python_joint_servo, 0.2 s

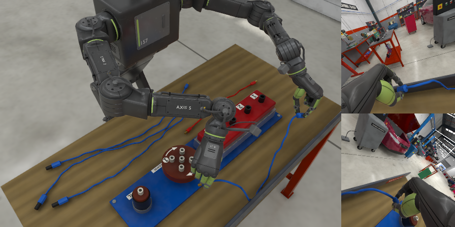R joints 90 24 -94 70 49 -101 100, 629 -242 201, 0 -15 -99, 53 -84 13, 4, tips 16 33 124, 16 59 126, 7 45 63, -10 43 56, -22 42 51. L joints 76 39 -71 82 47 -62 66, 672 197 212, 19 -23 -95, -96 -26 -13, 6, tips 12 -29 124, 20 -54 126, 7 -45 65, -10 -42 58, -22 -41 52. Torso joints 441. Base. Camera 877 -612 1004, -49 44 -76, 67 74 0
right.servo_j([1.577, 0.417, -1.633, 1.218, 0.854, -1.757, 1.741])
right.gripper.move(0.004)
right.move_thumb(0.016, 0.033, 0.124)
right.move_index(0.016, 0.059, 0.126)
right.move_middle(0.007, 0.045, 0.063)
right.move_ring(-0.010, 0.043, 0.056)
right.move_little(-0.022, 0.042, 0.051)
left.servo_j([1.333, 0.674, -1.245, 1.429, 0.817, -1.083, 1.147])
left.gripper.move(0.006)
left.move_thumb(0.012, -0.029, 0.124)
left.move_index(0.020, -0.054, 0.126)
left.move_middle(0.007, -0.045, 0.065)
left.move_ring(-0.010, -0.042, 0.058)
left.move_little(-0.022, -0.041, 0.052)
torso.move(0.441)
base.move(0.000, 0.000, 0.000)

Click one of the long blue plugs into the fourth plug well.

right.servo_j([1.577, 0.417, -1.633, 1.219, 0.854, -1.756, 1.741])
right.gripper.move(0.000)
right.move_thumb(0.016, 0.046, 0.120)
right.move_index(0.018, 0.045, 0.121)
right.move_ring(-0.010, 0.044, 0.055)
right.move_little(-0.021, 0.042, 0.051)
left.servo_j([1.334, 0.673, -1.244, 1.429, 0.817, -1.084, 1.146])
left.gripper.move(0.000)
left.move_thumb(0.017, -0.037, 0.122)
left.move_index(0.018, -0.045, 0.122)
left.move_middle(0.007, -0.044, 0.067)
left.move_ring(-0.010, -0.042, 0.060)
left.move_little(-0.021, -0.041, 0.054)
